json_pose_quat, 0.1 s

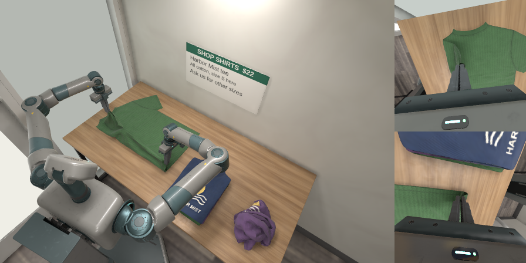R 522 -73 75, -23 4 -97, -96 17 23, 5. L 644 442 185, 0 0 -100, 98 -18 0, 2. Base. Camera -102 -517 1319, 58 24 -78, 42 -91 4
{"right": {"position": [0.522, -0.073, 0.075], "rotation": [0.074, 0.640, -0.760, -0.090], "gripper": 0.005}, "left": {"position": [0.644, 0.442, 0.185], "rotation": [0.000, -0.769, -0.640, 0.002], "gripper": 0.002}, "base": [0.000, 0.000, 0.000]}

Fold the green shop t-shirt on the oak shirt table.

{"right": {"position": [0.533, -0.076, 0.067], "rotation": [0.082, 0.638, -0.759, -0.101], "gripper": 0.006}, "left": {"position": [0.682, 0.435, 0.160], "rotation": [-0.001, -0.768, -0.640, -0.002], "gripper": 0.000}}
